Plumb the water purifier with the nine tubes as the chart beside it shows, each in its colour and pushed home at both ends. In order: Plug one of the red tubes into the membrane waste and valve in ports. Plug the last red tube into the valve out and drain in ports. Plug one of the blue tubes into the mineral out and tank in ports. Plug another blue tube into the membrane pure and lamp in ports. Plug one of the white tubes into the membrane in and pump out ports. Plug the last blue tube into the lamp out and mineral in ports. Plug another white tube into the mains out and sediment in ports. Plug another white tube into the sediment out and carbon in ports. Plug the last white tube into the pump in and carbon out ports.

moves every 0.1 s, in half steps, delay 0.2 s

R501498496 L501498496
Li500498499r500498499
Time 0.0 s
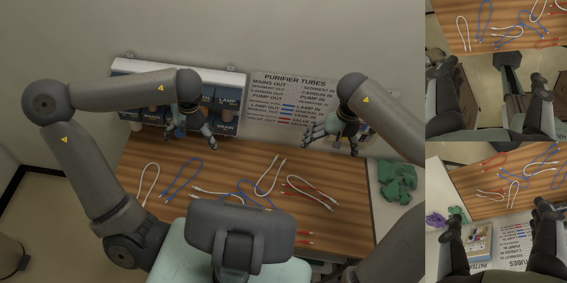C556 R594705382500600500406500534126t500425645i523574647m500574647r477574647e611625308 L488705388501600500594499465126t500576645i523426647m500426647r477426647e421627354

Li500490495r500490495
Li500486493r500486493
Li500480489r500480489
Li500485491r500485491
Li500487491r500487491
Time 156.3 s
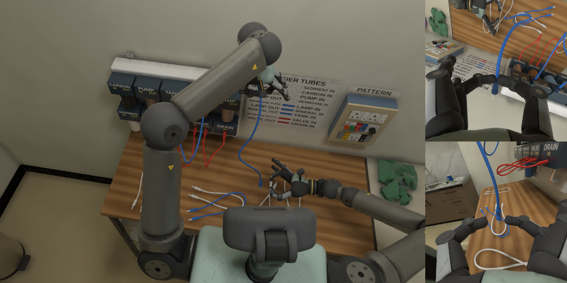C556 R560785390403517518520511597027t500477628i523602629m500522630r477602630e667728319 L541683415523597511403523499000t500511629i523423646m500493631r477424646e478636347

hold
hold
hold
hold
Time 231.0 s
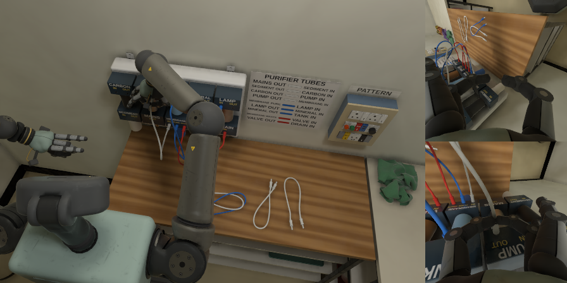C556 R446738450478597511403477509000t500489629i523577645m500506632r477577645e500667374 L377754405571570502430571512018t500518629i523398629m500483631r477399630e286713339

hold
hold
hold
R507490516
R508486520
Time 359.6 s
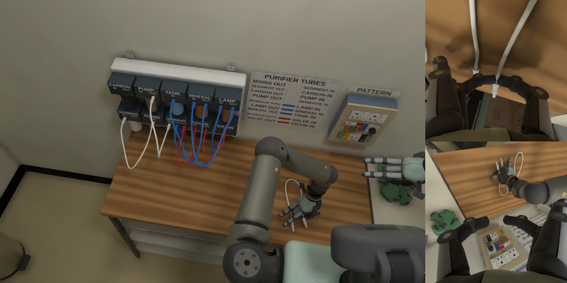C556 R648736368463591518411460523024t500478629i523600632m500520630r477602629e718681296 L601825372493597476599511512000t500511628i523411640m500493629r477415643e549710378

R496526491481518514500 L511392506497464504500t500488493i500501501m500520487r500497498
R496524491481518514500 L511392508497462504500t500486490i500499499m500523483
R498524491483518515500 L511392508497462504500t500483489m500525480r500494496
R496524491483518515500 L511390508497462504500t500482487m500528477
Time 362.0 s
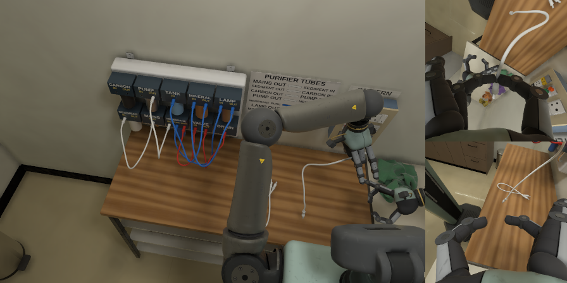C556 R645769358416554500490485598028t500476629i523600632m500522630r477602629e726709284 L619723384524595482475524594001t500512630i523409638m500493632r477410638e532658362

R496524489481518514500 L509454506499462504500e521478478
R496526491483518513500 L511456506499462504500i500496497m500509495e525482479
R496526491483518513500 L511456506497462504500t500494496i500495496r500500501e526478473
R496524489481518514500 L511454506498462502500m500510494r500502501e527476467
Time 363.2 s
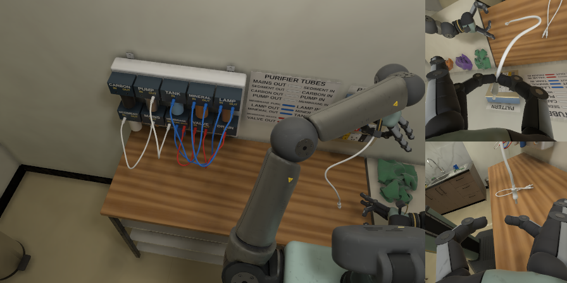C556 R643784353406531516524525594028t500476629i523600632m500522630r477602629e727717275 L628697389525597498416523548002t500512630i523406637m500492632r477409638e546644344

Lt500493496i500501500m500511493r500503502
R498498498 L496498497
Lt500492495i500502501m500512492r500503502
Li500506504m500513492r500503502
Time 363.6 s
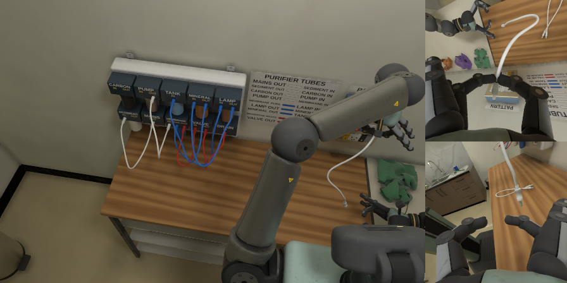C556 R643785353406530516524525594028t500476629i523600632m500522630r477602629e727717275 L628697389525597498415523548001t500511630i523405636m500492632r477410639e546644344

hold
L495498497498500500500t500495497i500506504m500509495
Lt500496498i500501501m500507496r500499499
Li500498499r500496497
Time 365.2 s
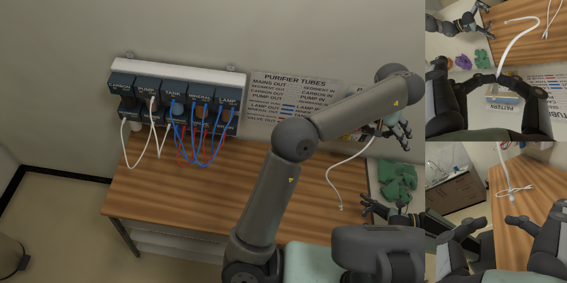C556 R643785353406530516524525594028t500476629i523600632m500522630r477602629e727717275 L628697389526597497415524548001t500511630i523414641m500493632r477415641e546644344

Li500495497r500494497
Lt500495497i500495497m500508495r500494497
hold
Lt500494496i500499499m500510494r500501500
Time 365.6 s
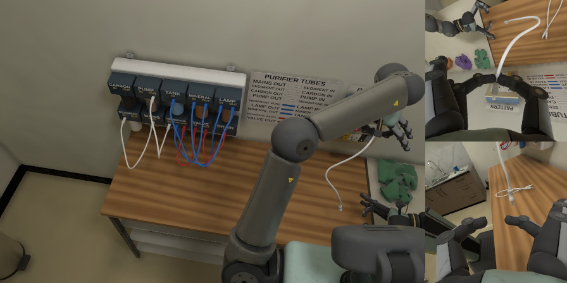C556 R643785353406530516524525594028t500476629i523600632m500522630r477602629e727717275 L628697389526597497415524548001t500512630i523412640m500492632r477411639e546644344

Lt500493496i500501500m500511493r500501500
R492494511503498495500
R484488525510498490500 Lt500492495i500502501m500512492r500502501
R471484543515496487500 Li500503502m500513492r500503502
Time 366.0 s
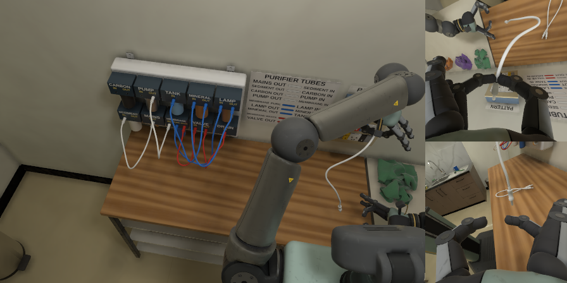C556 R643785354406531516524525594028t500476629i523600632m500522630r477602629e727717275 L628697388526597497415524548001t500511630i523411639m500493632r477410639e546644344

R458484555518494483500 Lt500492495i500503502m500514491r500504503
R455492548515494485500 Lt500491495i500504502r500504503
R461500529510496490500 Lt500491494i500504502m500515490r500504502
R475502511
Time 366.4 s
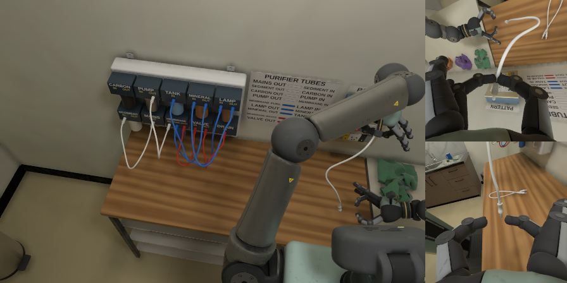C556 R637782364409539516523512597028t500476629i523600632m500522630r477602629e726717283 L628697389525597497415524548001t500511630i523414641m500493632r477413641e546644344

R487500501502500498500 Lt500492495i500502502m500513492r500502501
Lt500495497i500500501m500509495
Lt500496498i500496498m500507496r500496498
Li500494496r500494496
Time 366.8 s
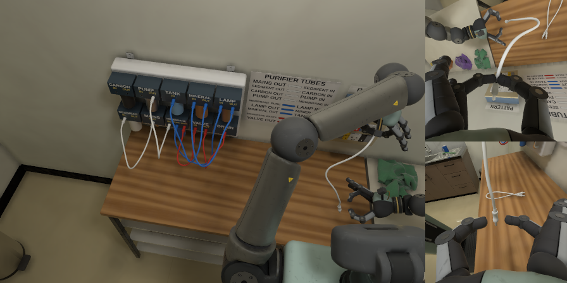C556 R632783367410541517521508597028t500476629i523600632m500522630r477602629e725717289 L628697388526597497415524548001t500511629i523417642m500493632r477417642e546644344

Lt500495497i500494496m500509495r500494496
hold
Lt500494496i500499499m500510494r500499499
Lt500493496i500501501m500511493r500501501
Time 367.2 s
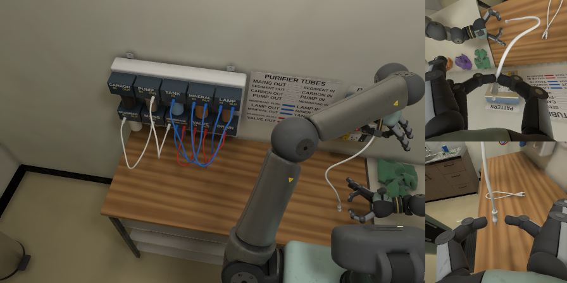C556 R632783367410541517522508597028t500476629i523600632m500522630r477602629e725717289 L628697389526597497415524548001t500512630i523411639m500492632r477411639e546644344

hold
R485502501e497496514 Lt500492495i500503502m500513492r500502502
R469508504e494500527 Li500503502m500513491r500503502
R462510506e493506531
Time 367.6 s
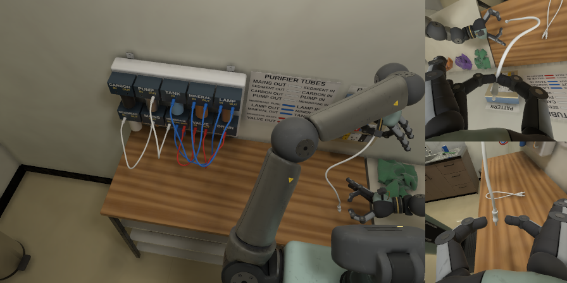C556 R632783367410541517522508597028t500476629i523600632m500522630r477602629e725717289 L628697388526597497415524548001t500511630i523411639m500493632r477411639e546644344

R466510505500502500500t500502500i500503497m500499500e494508527 Lt500491494i500504502m500515490r500503501
R477506503t500503500 Lr500503502e504500499
R486504499t500505499i500501499m500495498r500498502 Lt500490493i500503502m500516489r500504502
R490502498t500501500i500503497m500498500r500500501 Li500504502r500504502
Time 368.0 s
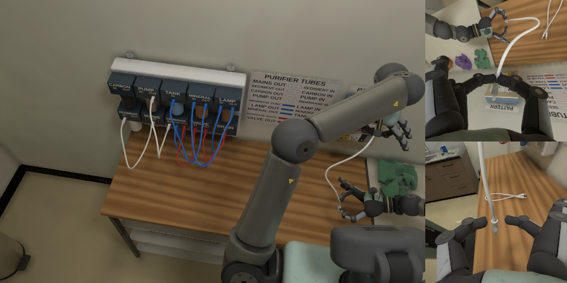C556 R625785368410541517522508597027t500477628i523599632m500522630r477602629e724717295 L627697389526597497415524548001t500511629i523415642m500493632r477415641e547645344

Rt500502500i500503498m500496499r500499501 Lt500489493i500504502m500517488
Rt500499501m500501501r500501499 Lt500491495i500502501m500514491r500503501
Rt500500501i500504497m500499501 Lt500494497i500499499m500510494r500499500
Rt500504500m500496501r500501499 Lt500496498i500495497m500507496r500495498
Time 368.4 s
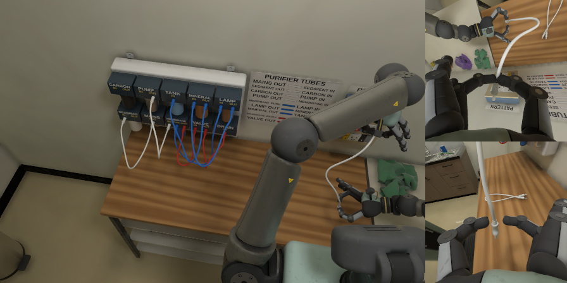C556 R624786368410541517522508597021t500479628i523600632m500518630r477602630e724717296 L628697388525597497415524548000t500511629i523419644m500493631r477419643e546644344

Rt500505500 Li500492496r500492496
Rt500505500m500495500 Li500492496r500493496
Rt500504500m500495500 Li500494496m500508495r500494496
Rt500503500m500495500
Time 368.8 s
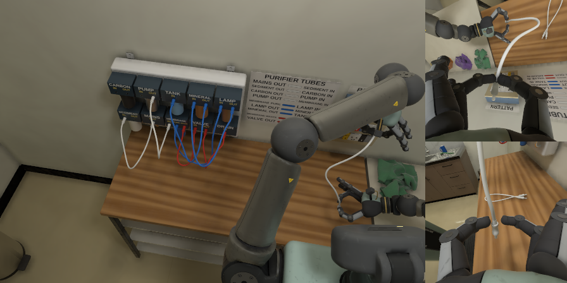C556 R624786368410541517522508597015t500482629i523601630m500515631r477603629e724717296 L628697388526597497415524548001t500511630i523413641m500492632r477414641e546644344

Rt500503500m500495500 Lt500494496i500499499m500510494r500499499
Rt500504500m500495500
Rt500504500m500495500 Lt500493496i500502501m500511493r500502501
Rt500505500m500497500 Lt500495497m500509495
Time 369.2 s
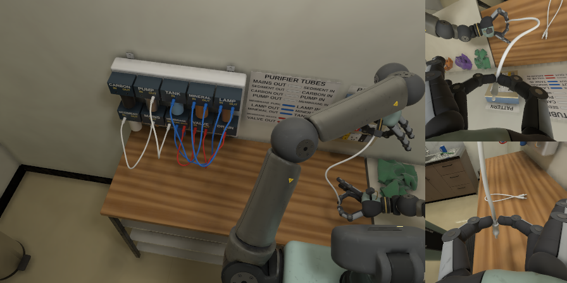C556 R624786368410541517522508597006t500486629i523601631m500510631r477603629e724717296 L628697389526597497415524548001t500511630i523409638m500492632r477410638e546644344

Rt500506496i500501499m500490494r500498502 Lt500496497i500499500m500507495r500499500
Rt500514490i500498502m500478484r500495504 Li500497499r500497498
Rt500520483i500495504m500469472r500494505
Rt500520484i500493506r500494505 Lt500495497m500509495r500499499
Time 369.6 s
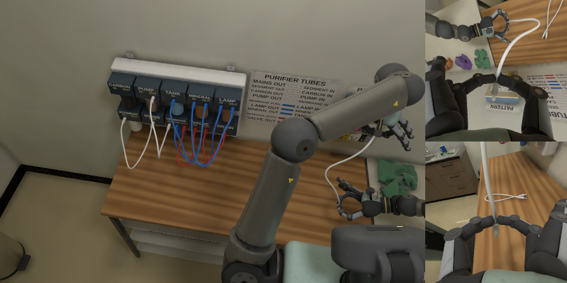C556 R624786368410541517522508597002t500488630i523601631m500508631r477602630e724717296 L628697389526597497415524548001t500511630i523409638m500492632r477410639e546644344

Rt500519486i500493506m500471475r500494505 Lt500494497i500499499
Rt500518487i500493505m500472477r500493505 Lm500510494r500502501
Rt500518486i500496503m500472476r500493505 Lt500493496m500511493r500503502
Rr500493504 Li500502501m500512493r500503502
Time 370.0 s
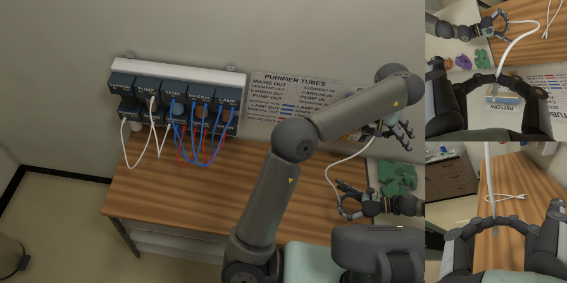C556 R624786368410541517522508597000t500489629i523594637m500506630r477594636e724717296 L628697389526597497415524548001t500511629i523408638m500492632r477408638e546644344

Rt500516488m500474480r500493504 Li500504502r500503502
Rt500514490m500477483 Lt500495497i500504502m500508495r500501501
Rt500512492i500502498m500480486r500497502 Lt500496498i500501500m500507496r500498499
Rt500510494i500503498m500484490r500501500 Li500497499r500496498
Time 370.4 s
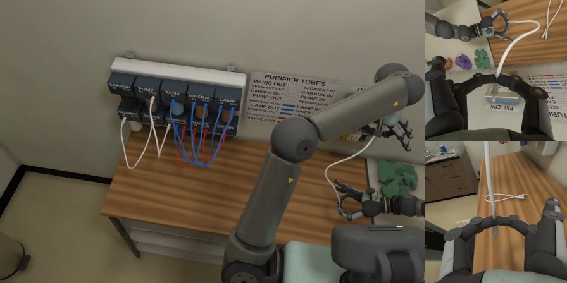C556 R624786368410541517522508597000t500489629i523590639m500506630r477586641e724717296 L628697389526597497415524548001t500511629i523410639m500493632r477412640e546644344

Rt500507495i500504497m500487492r500503498
Rt500505497i500506496m500491495r500505497 Lt500495497m500509495
Rt500504498i500506496m500493497r500506496 Lt500494496i500498498m500510494r500499499
Ri500505496r500507496
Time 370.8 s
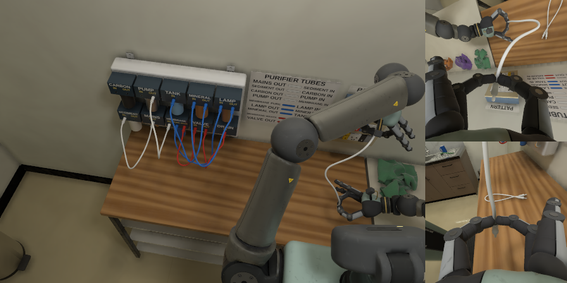C556 R624786368410541517522508597000t500489629i523591638m500506631r477586641e724717296 L628697389526597497415524548001t500511630i523407638m500492632r477408638e546644344

Ri500504497m500493496r500506496 Lt500493496m500511493
Rr500504497 Lm500512493r500503502
Rr500504496
R497500493 Lt500492495i500497498m500513492r500505503
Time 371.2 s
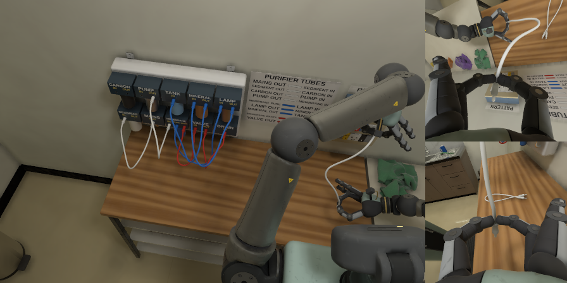C556 R624786368410541517522508597001t500488630i523596635m500507632r477594636e724717296 L628697389526597497415524548001t500511629i523410639m500492632r477408637e546644344

R494500478 Lt500493496m500512493
R492498461 Lt500496497i500496497m500508495
R488498449 Li500496497m500507496r500498499
R488498442 Li500496497r500496498
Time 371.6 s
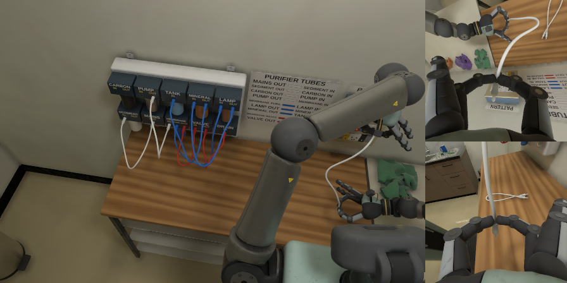C556 R624786365410541517522508597001t500488630i523598633m500507632r477594637e724718295 L628697389526597497415524548001t500511629i523408638m500493632r477412640e546644344

R489498455 Lt500495497m500509495r500497498
R492498470
R495498487 Lt500494496i500499499m500510494
R497498495 Lt500493496m500511493r500502501
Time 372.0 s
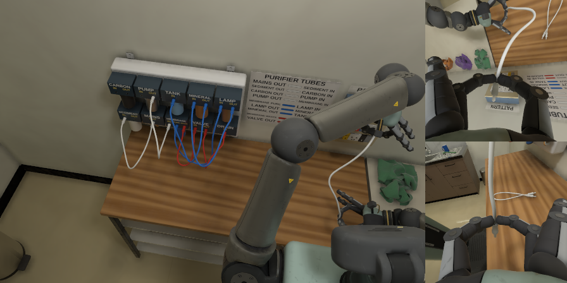C556 R622786355411541518523508597001t500488630i523598633m500507632r477594637e726718287 L628697388526597497415524548001t500512630i523405636m500493632r477409639e546644344

R498498498 Li500501501m500512493r500503502
hold
Lt500492495i500500499m500513492r500503502
Lt500491495i500501500m500514491r500503502
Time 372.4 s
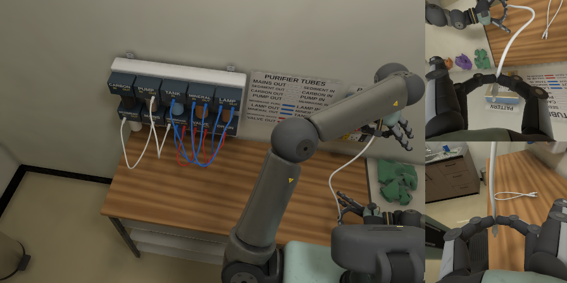C556 R622786354410541517522508597001t500488630i523598633m500507632r477594637e726718286 L628697389526597497415524548001t500511629i523407637m500493632r477411640e546644344

Lt500491494i500502501r500503502
Li500507504m500514490r500503501 B500504500
Lt500493496m500511493r500501500 B500511500
Lt500496498i500504503m500507496r500499499 B500518500
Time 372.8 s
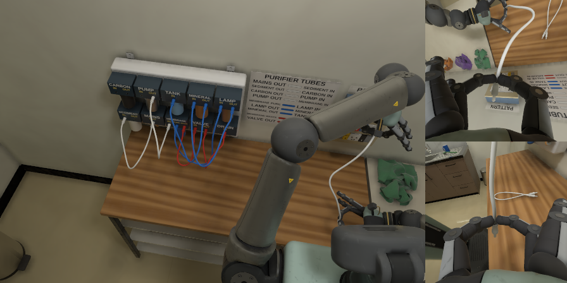C556 R622786354410541517522508597001t500488630i523598633m500507632r477594637e726718286 L628697388525597497415524548000t500511629i523408638m500493631r477415642e546644344

Li500498499r500495497 B500525500
Li500496497r500494496 B500532500
Lt500495497m500509495r500495497 B500538501
B500543501
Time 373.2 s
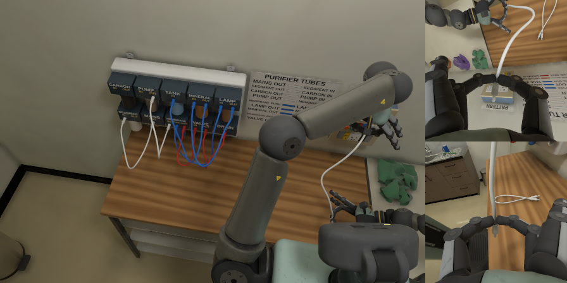C556 R613786356410541517522508597001t500488630i523598633m500507632r477594637e719718287 L619697390525597497415524548001t500511630i523412640m500493632r477413640e539644345

Lt500494496i500499500m500510494r500500501 B500548500
Lt500493496i500501501m500511493r500502501 B500552500
B500557501
Lt500492495i500504502m500512492r500502501 B500561501
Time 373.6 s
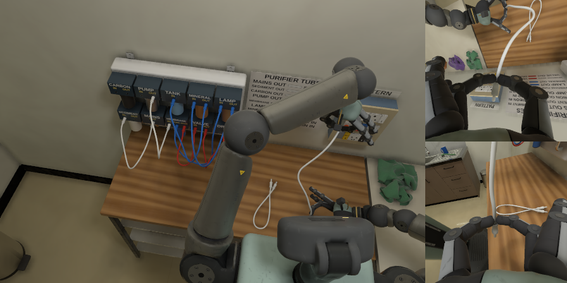C556 R593786359410541517522508597001t500488630i523598633m500507632r477594637e700718291 L599697394525597497415524548001t500511630i523409638m500493632r477409638e520644349

Li500504502m500513492r500503502 B500564500
Lt500491495i500504502m500514491 B499568500
Lt500491494i500503502r500504502 B499569501
Li500503502m500515490r500504502 B500570501
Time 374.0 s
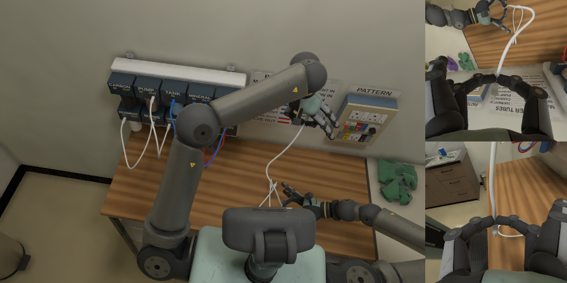C556 R566786364410541517522508597001t500488630i523598633m500507632r477594637e674718295 L572697399525597497415524547000t500511630i523413640m500493632r477413640e494644353

Lt500490493i500504502m500516489r500504502 B500571500
B500572500
Li500504502m500517488r500504502 B500571501
B500570501
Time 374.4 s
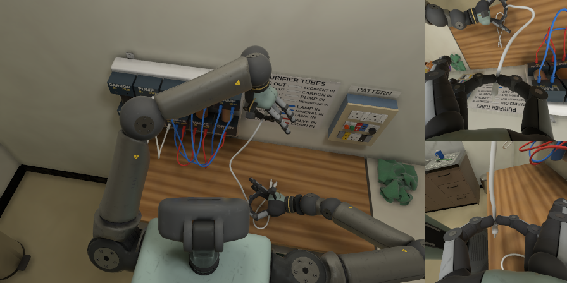C556 R535786369410541517522508597001t500488630i523598633m500507632r477594637e643718301 L541697404525597497415524547000t500511629i523417643m500493631r477417643e463644358

B500568501
Li500502501r500502501 B500565501
B500561500
B500558500
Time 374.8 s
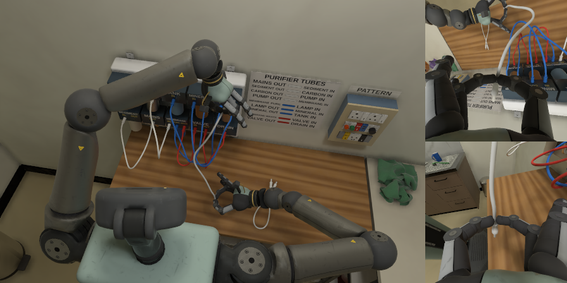C556 R504786375410541517522508597001t500488630i523598633m500507632r477594637e612718306 L510697409526597497415524547000t500511629i523420644m500493631r477420644e433644363

B500554500
B499549501
B499544501
B500538500
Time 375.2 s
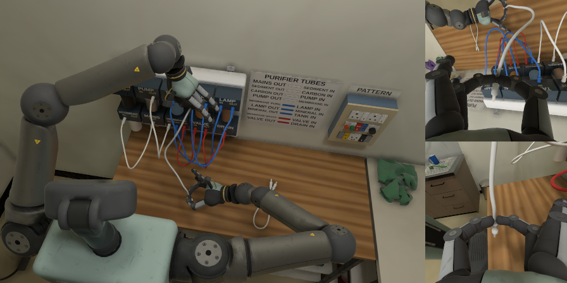C556 R480786379410541517522508597001t500488630i523598633m500507632r477594637e587718311 L485697413526597498415524547000t500511629i523421645m500493631r477421645e407644368

B500532500
B500525500
B500519500
B500512500
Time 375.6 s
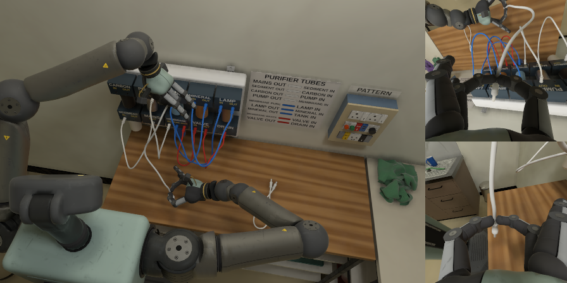C556 R463786382410541517522508597001t500488630i523598633m500507632r477594637e570718314 L469697416526597498415524547000t500511629i523421645m500493631r477421645e390644370

B500505500
hold
hold
hold
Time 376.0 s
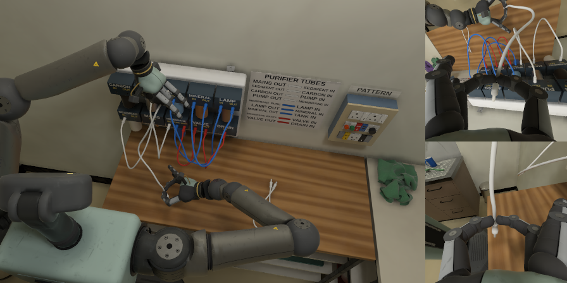C556 R459786382410541517522508597001t500488630i523598633m500507632r477594637e564718315 L464697417526597498415524547000t500511629i523421645m500493631r477421645e384644371

hold
hold
hold
hold
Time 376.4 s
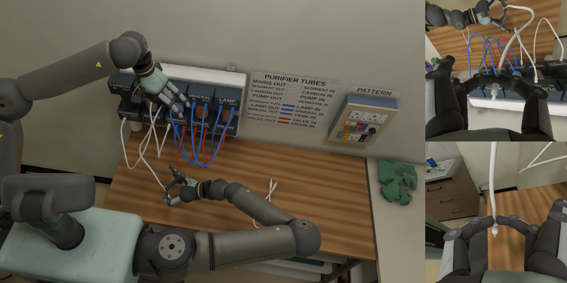C556 R460786382410541517522508597001t500488630i523598633m500507632r477594637e564718315 L465697417525597498415524547000t500511629i523421645m500493631r477421645e384644371

hold
L490502500
L477506501500498498500
L467510503
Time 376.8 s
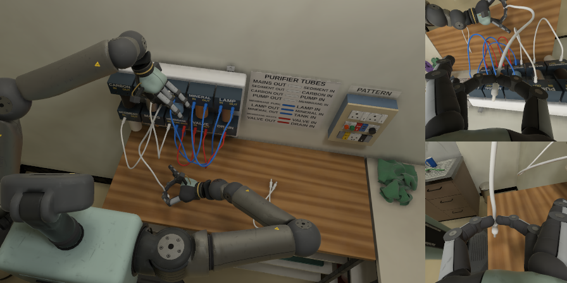C556 R459786382410541517522508597001t500488630i523598633m500507632r477594637e564718315 L465697417525597498415524547000t500511629i523421645m500493631r477421645e384644371

L462512506498498498500
L462514506498496498500
L464516505498496498500
L464514505500498498500
